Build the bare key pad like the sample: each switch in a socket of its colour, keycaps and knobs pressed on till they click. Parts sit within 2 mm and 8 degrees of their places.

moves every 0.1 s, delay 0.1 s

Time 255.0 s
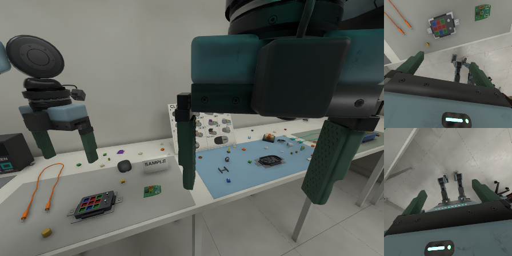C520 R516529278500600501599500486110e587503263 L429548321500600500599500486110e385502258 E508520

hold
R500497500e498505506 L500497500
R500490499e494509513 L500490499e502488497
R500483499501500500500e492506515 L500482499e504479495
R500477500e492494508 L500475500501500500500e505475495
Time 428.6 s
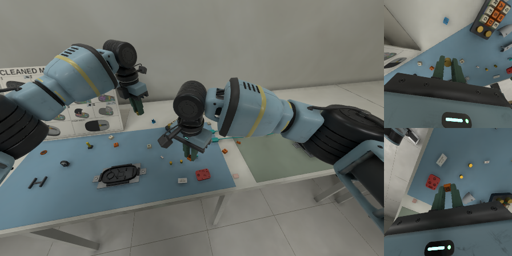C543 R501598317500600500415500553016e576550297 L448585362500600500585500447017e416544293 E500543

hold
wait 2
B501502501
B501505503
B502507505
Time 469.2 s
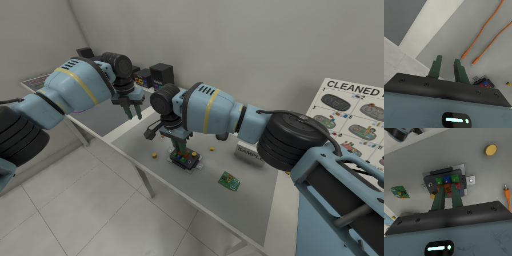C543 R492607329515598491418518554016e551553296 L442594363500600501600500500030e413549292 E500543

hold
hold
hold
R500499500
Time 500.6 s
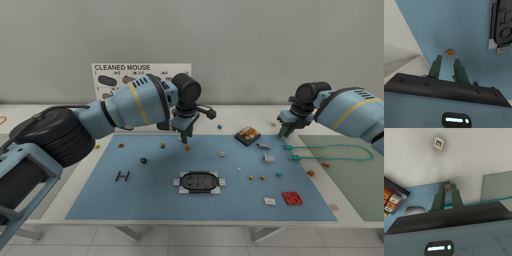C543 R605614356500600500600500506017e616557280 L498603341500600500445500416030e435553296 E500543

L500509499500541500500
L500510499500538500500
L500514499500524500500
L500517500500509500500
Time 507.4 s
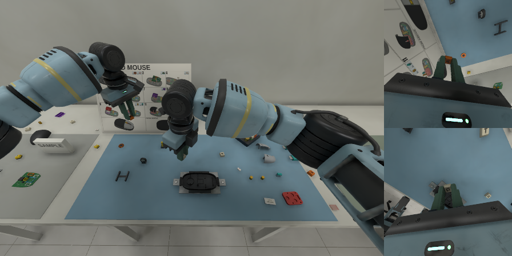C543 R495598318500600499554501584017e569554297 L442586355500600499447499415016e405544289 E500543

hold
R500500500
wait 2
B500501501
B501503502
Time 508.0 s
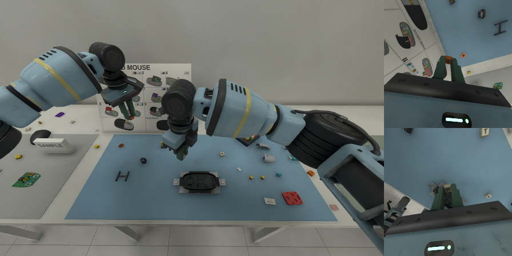C543 R495598318499600500554501584017e569554297 L442586355500600499447500415016e405544289 E500543

B502506504
B503509507
B504512509
B504515511
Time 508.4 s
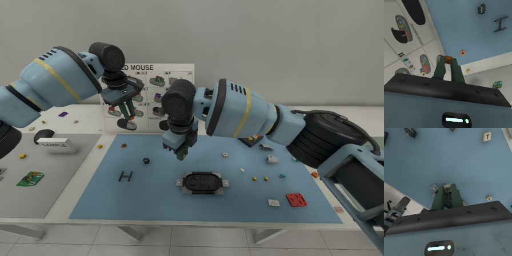C543 R494598318499600500554501584017e569554297 L441586355500600499447499415016e404544289 E500543

B505518513
B506521515
B507523517
B507525519
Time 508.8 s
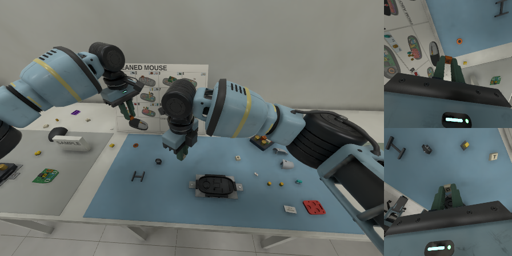C543 R495598318499600500554501584017e569554297 L441585355500600499447500415016e404544289 E500543

B508528521
B509530522
B509532523
B509534525
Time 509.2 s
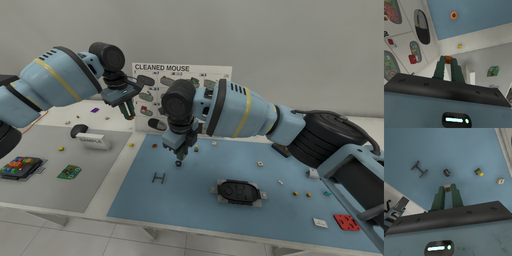C543 R495598318499600500554501584017e569554297 L441585355500600499447500415016e404544289 E500543

B510535526
B510536527
B511538528
B511539528
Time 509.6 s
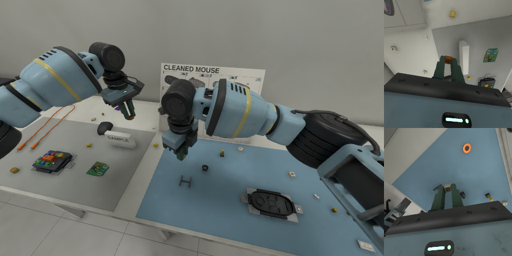C543 R495598318499600500554501584017e569554297 L441586355500600499447500415016e404544289 E500543

B511539528
L500500500 B511539529
B511539529
B510539529
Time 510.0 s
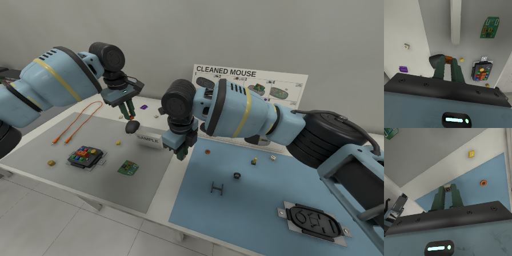C543 R495598318500600500554501584017e569554297 L442586355500600499447500415016e405544289 E500543

B510539529
B511538528
B511537527
B510535526
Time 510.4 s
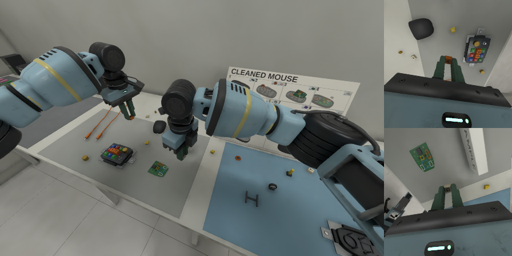C543 R495598318500600500554501584017e569554297 L442586355500600499447500415016e405544289 E500543

B509534525
B509533524
B509531523
B509529522
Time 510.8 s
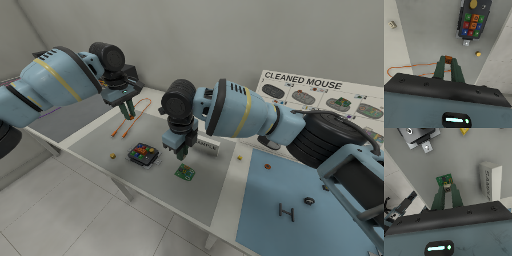C543 R495598318500600500554501584017e569554297 L442586355500600499447500415016e405544289 E500543

B508527520
B507525518
B506522516
B505519514
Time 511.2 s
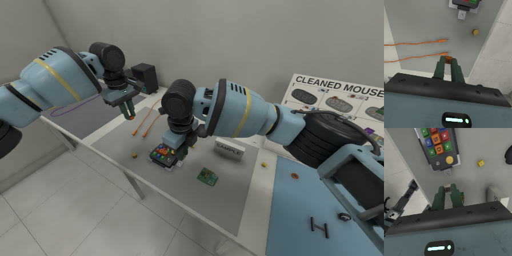C543 R495598318500600499554501584017e569554297 L442586355500600499447500415016e405544289 E500543

B505516512
B504513510
B503511508
B502508506
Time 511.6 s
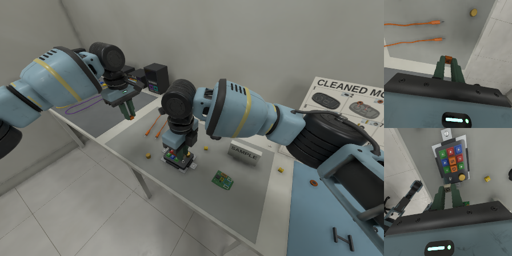C543 R495598318500600500554501584017e569554297 L442586355500600499447500415016e405544289 E500543

B502505504
hold
hold
hold
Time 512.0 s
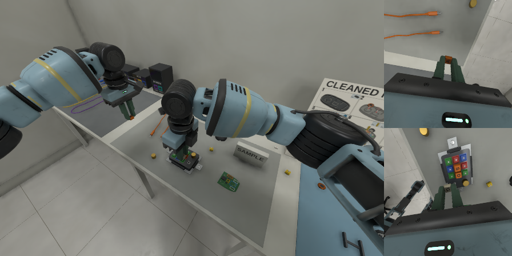C543 R495598318500600500554501584017e569554297 L442586355500600499447500415016e405544289 E500543

hold
hold
hold
hold
R497500506
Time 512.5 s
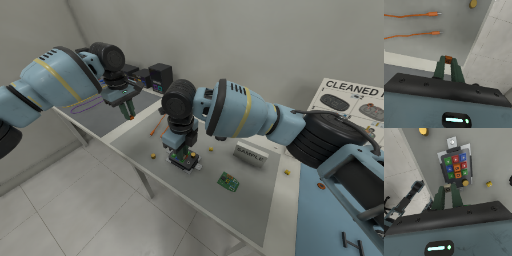C543 R495598318499600500554501584017e569554297 L442586355500600499447499415016e405544289 E500543

R495500512
R494500513500499500500
R495500511
R497499506
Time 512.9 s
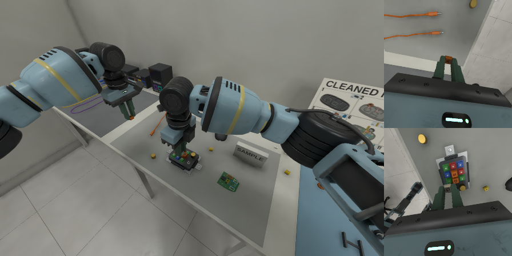C543 R493598322500600499554501584017e566553297 L442586355500600499447499415016e405544289 E500543

hold
R500500500
hold
hold
R502507498504500498500
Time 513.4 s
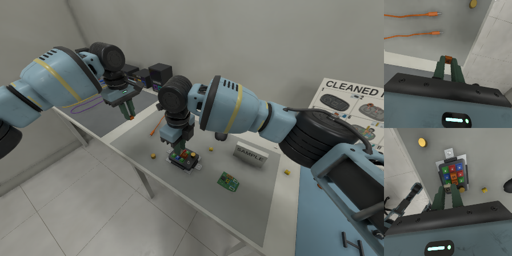C543 R492598323500600499554501584017e565553297 L442586355500600499447500415016e405544289 E500543

R503513497508499495500
R503515497509499494500
R502514498508500495500
R501512499505500497500
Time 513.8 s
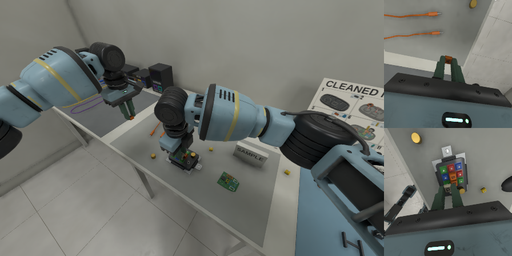C543 R493603322506599510552488584017e565554297 L442586355500600499447500415016e405544289 E500543

R500508500
R500504500
hold
hold
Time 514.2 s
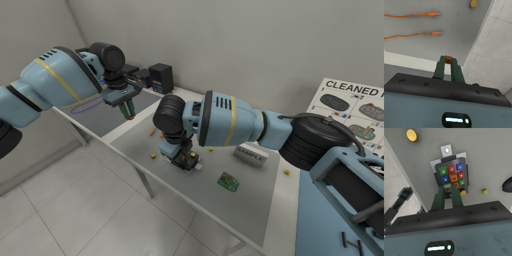C543 R493606322508599513552485584017e564555297 L442586355500600499447499415016e405544289 E500543

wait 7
R500501500499500499500
hold
R500503499
R501504499
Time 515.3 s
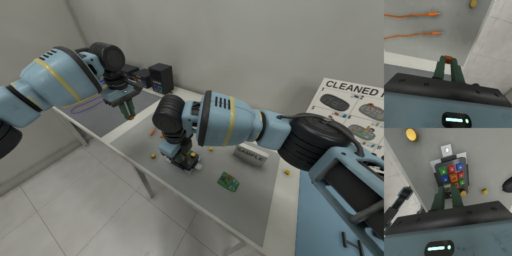C543 R493606322509599512552485584017e564555297 L442586355500600499447499415016e405544289 E500543

R501503500
R500501501
hold
hold
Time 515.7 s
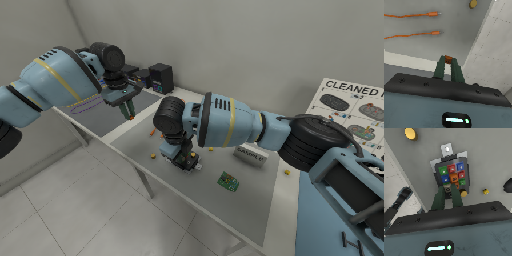C543 R494607322509599512552485584017e564556297 L442586355500600499447500415016e405544289 E500543

hold
R499501501502500503500
R499502501504500505500
R499501500500500504500
R499501499496500501500
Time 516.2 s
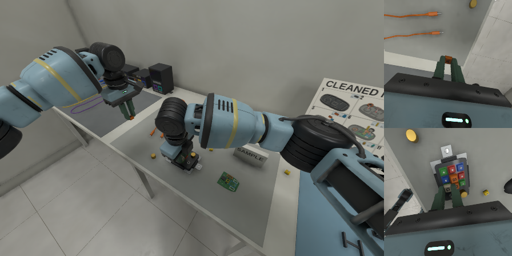C543 R493607322506599514552485584017e566557297 L442586355500600499447500415016e405544289 E500543

R500501499496500497500
R501501499499500494500
R501501500503500495500
R501501501505500499500
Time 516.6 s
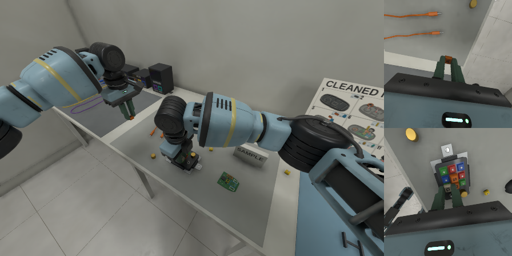C543 R493607322507599511552487584017e564556297 L442586355500600499447499415016e405544289 E500543

R500501501502500502500e505498500
R500501500499500503500
R500501500498500502500
R500501500
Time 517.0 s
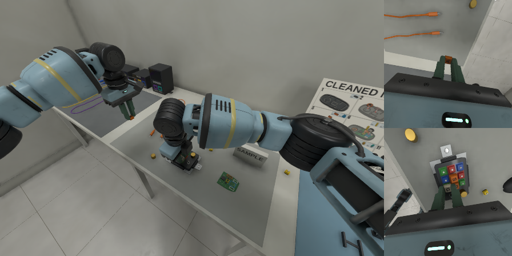C543 R493607322508599515552483584017e565556297 L442586355500600499447500415016e405544289 E500543

hold
hold
hold
R500501500500500500504
hold
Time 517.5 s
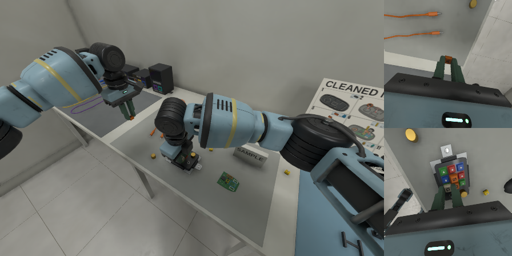C543 R493607322507599514552485584017e565556297 L442586355500600499447499415016e405544289 E500543

R500499500498500501500
R501495501494500503500
R501494501491500504500
R500496500491499505500
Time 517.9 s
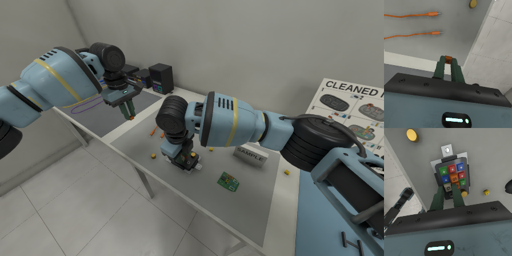C543 R494607322505599510553489584021e566556297 L442586355500600499447500415015e405544289 E500543

R499498500493500504500
hold
hold
hold
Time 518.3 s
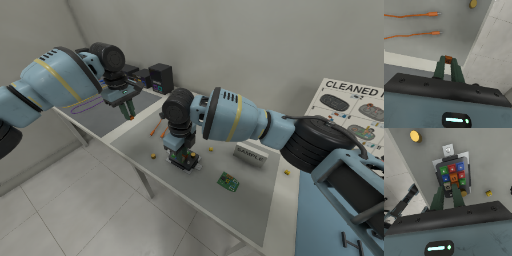C543 R493605322500600500553500585021e567557297 L442586355500600499447499415015e405544289 E500543

R500500500500499500479
hold
hold
hold
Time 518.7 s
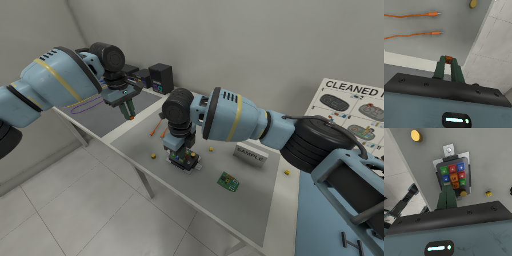C543 R493605322500600500552500585000e567557297 L442586355500600499447500415015e405544289 E500543

R500502500
R500505500
R500508500
R500509500
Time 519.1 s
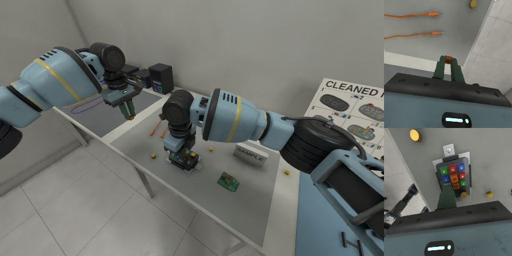C543 R493607322500600500552500585000e567558297 L442586355500600499447500415015e405544289 E500543

R500511500
R500514500
R500515500
hold
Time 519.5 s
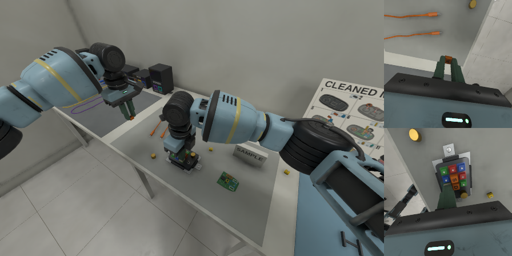C543 R493608323499600500552500585000e566559297 L442586355500600499447500415015e405545289 E500543

hold
hold
R505501498 L510503496
R511489496499501500530 L522506490
R526478492500504500500e527488500 L533509483
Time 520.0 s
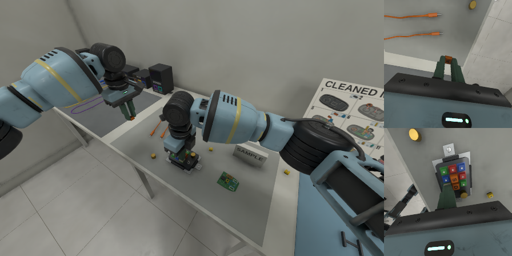C543 R494607322500600500552500585000e567558297 L443586354500600499447500415015e405545289 E500543

R538473488500507500500 L540510478
R550482486500508500500 L545511476
R557494485500508500500 L547512476
R561500483499508499500 L547513475e518507507
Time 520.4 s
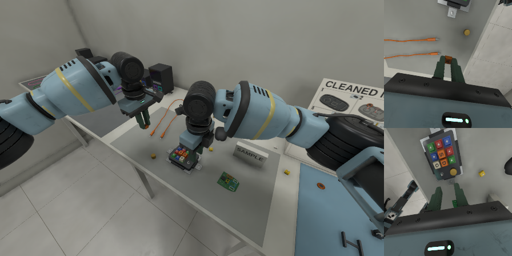C543 R506599318499600500558500581030e583555295 L457590347500600500447500415015e408549290 E500543

R561500483499508499500e557500477 L546512475e520505507
R561500482500508500500e557498471 L542511477
R561500483500508500500e555498466 L537510480
R561501483499508499500e551498462 L528508485
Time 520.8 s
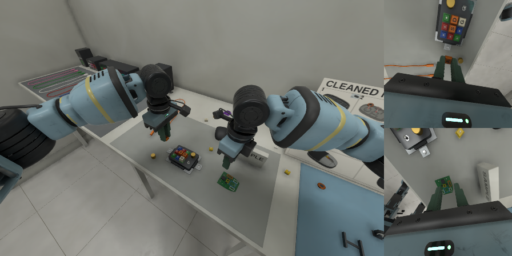C543 R533598311499600500568500574030e609555285 L478595336500600500447500415015e416551293 E500543

R560500483499508499500e549496457 L520505490
R560500483500508500500e545495452 L510502495
R559500484500507500500e541493449
R560500484499508499500
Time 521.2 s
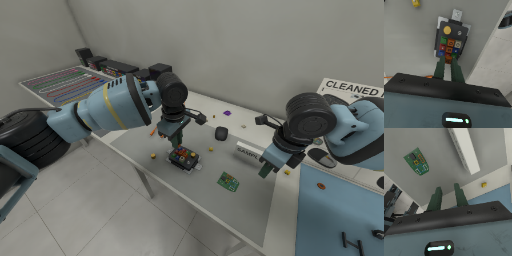C543 R563598303499600500577500564030e631554266 L489598330500600500447499415015e422553294 E500543

R560500483499508499500
R559500482500508500500
R559500481500508500500
R558500478500508499500
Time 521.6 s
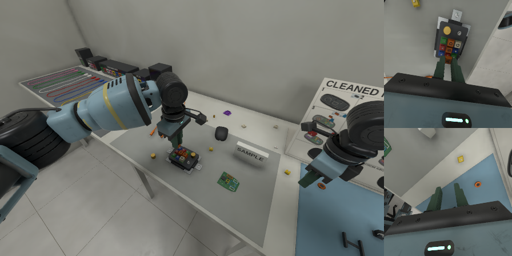C543 R589598296499600500584501554030e645550241 L489598330500600499447500415015e421553294 E500543

R556500475500508499500
R555500472500508500500
R555500470500508500500
R554500469500508499500e496488448
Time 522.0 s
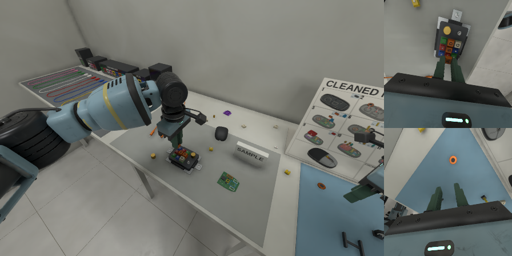C543 R611598286499600500590501545030e649543215 L489598330500600499447500415015e421553294 E500543

R554500469500508499500
R554500470500508500500
R554500470499508500500
R554500470500508499500
